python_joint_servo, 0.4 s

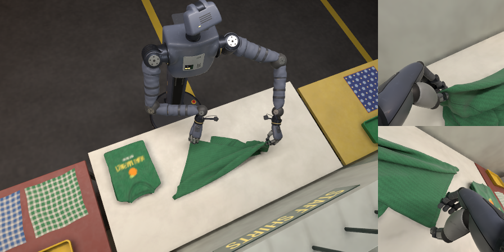R joints 28 11 -67 101 -10 -103 88, 455 -24 73, 5 -3 -100, 89 -45 6, 44, tips 15 17 125, 21 76 125, 4 76 125, -12 77 122, -28 79 109. L joints 67 67 -100 77 132 -4 -22, 620 423 130, 27 -32 -91, -96 -9 -26, 0, tips 15 -35 125, 22 -50 126, 2 -49 126, -13 -47 122, -27 -49 109. Torso joints 802. Base. Camera 865 -364 1584, -31 19 -93, 27 96 11
right.servo_j([0.497, 0.197, -1.172, 1.765, -0.177, -1.803, 1.541])
right.gripper.move(0.044)
right.move_thumb(0.015, 0.017, 0.125)
right.move_index(0.021, 0.076, 0.125)
right.move_middle(0.004, 0.076, 0.125)
right.move_ring(-0.012, 0.077, 0.122)
right.move_little(-0.028, 0.079, 0.109)
left.servo_j([1.174, 1.166, -1.747, 1.337, 2.304, -0.061, -0.387])
left.gripper.move(0.000)
left.move_thumb(0.015, -0.035, 0.125)
left.move_index(0.022, -0.050, 0.126)
left.move_middle(0.002, -0.049, 0.126)
left.move_ring(-0.013, -0.047, 0.122)
left.move_little(-0.027, -0.049, 0.109)
torso.move(0.802)
base.move(0.000, 0.000, 0.000)

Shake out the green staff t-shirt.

right.servo_j([0.495, 0.199, -1.172, 1.760, -0.176, -1.794, 1.541])
right.move_little(-0.027, 0.079, 0.109)
left.servo_j([1.172, 1.166, -1.745, 1.337, 2.304, -0.063, -0.388])
left.move_thumb(0.019, -0.073, 0.106)
left.move_index(0.018, -0.028, 0.115)
left.move_middle(0.005, -0.037, 0.119)
left.move_little(-0.028, -0.049, 0.109)
